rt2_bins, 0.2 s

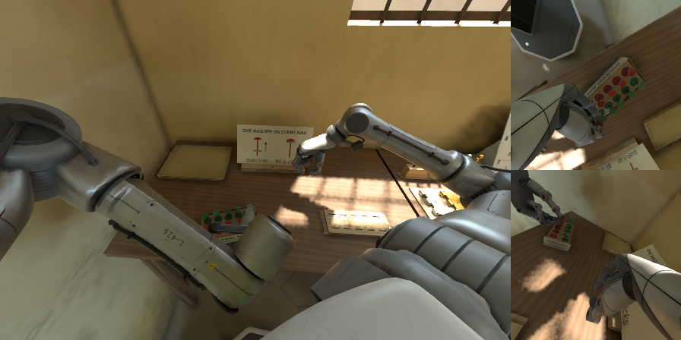R 419 -468 917, -8 8 -99, 72 70 0, 5, tips 17 36 122, 19 66 124, 7 47 80, -11 44 71. L 389 -214 935, 84 -49 -24, 20 -15 97, 2, tips 17 -41 134, 26 -61 135, 7 -58 136, -11 -46 60. Base. Head -34 43. Camera 121 -51 1384, 60 -41 -68, -57 -82 0

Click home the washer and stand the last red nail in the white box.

0 128 128 128 128 128 128 243 128 128 128 128 128 128 128 128 128 128 128 128 127 128 125 128 126 127 254 128 128 128 128 128 128 128 128 128 128 128 128 128 128 128 128 128
